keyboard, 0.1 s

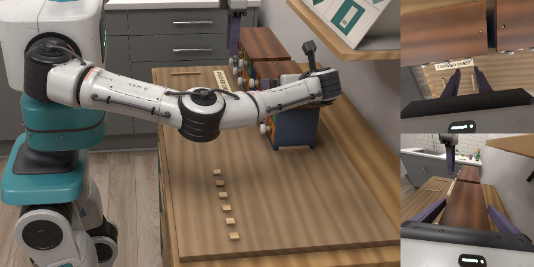R 244 561 1211, -12 40 91, 99 0 13, 128. L 105 558 1445, -1 100 0, 13 0 -99, 42. Base. Camera 724, 1 51 86, 100 -2 0

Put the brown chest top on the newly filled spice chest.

R> r1 L> a3
